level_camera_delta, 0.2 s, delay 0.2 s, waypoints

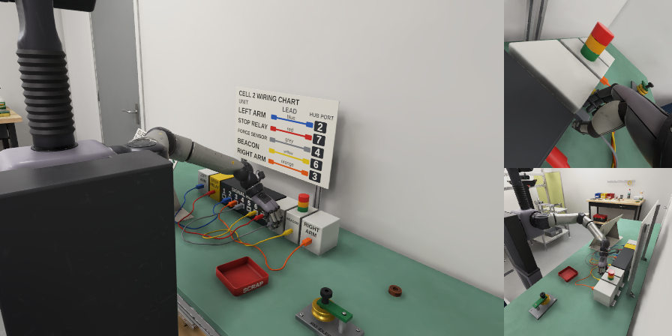R 93 536 1025, 16 98 15, 73 -1 -68, 27, tips 12 20 105, 17 60 105, 3 59 105, -11 60 102. Base. Camera 585, 1 32 95, 100 -4 0

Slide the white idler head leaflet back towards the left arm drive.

R494455499500500500508t500496500i500504500m500504500r500504500 B500500500
